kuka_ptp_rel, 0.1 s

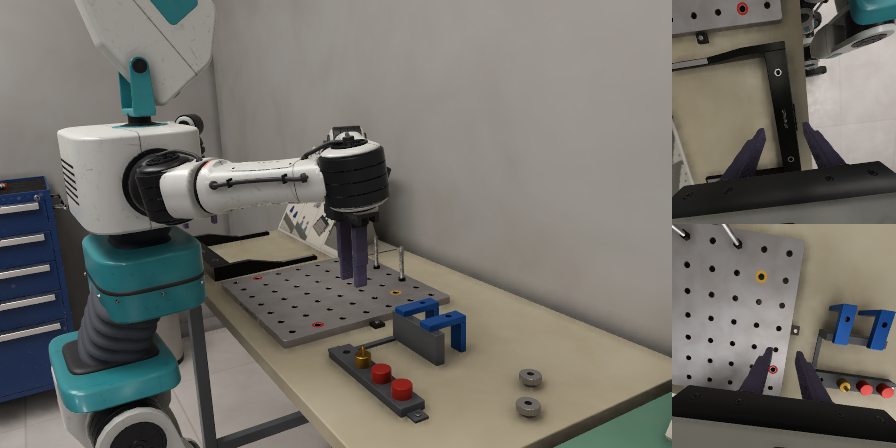R joints 100 60 -94 122 -83 91 -114, 380 -240 966, 1 0 -100, -6 -100 0, 42. L joints 126 95 -112 135 -82 102 -51, 280 373 980, 0 -1 -100, -100 3 0, 69. Torso joints 360. Base. Camera -185 -1121 1337, 50 83 -24, 85 -53 -5

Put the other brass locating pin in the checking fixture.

R: PTP_REL {A1 0.03, A2 5.09, A3 0.41, A4 2.26, A5 -0.10, A6 0.83, A7 -2.76}
